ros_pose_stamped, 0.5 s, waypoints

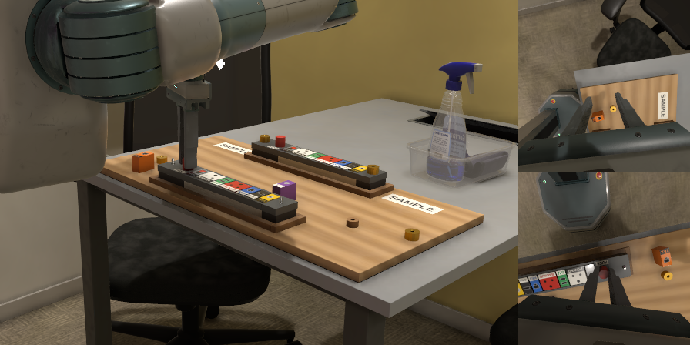R 442 190 76, 0 0 -100, 24 97 0, 22. L 450 460 165, 0 0 -100, 99 11 0, 56. Camera -300 -988 497, 59 75 -30, 79 -61 2
right_pose: {position: {x: 0.4421, y: 0.1899, z: 0.0764}, orientation: {x: -0.119, y: -0.993, z: 0.001, w: 0.000}}
right_gripper: {position: 0.0218}
left_pose: {position: {x: 0.4504, y: 0.4598, z: 0.1648}, orientation: {x: -0.666, y: -0.746, z: 0.000, w: 0.001}}
left_gripper: {position: 0.0556}

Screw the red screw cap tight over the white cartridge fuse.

right_pose: {position: {x: 0.4423, y: 0.1899, z: 0.0789}, orientation: {x: -0.123, y: -0.992, z: 0.001, w: 0.000}}
right_gripper: {position: 0.0418}
left_pose: {position: {x: 0.4506, y: 0.4597, z: 0.1647}, orientation: {x: -0.666, y: -0.746, z: 0.000, w: 0.001}}
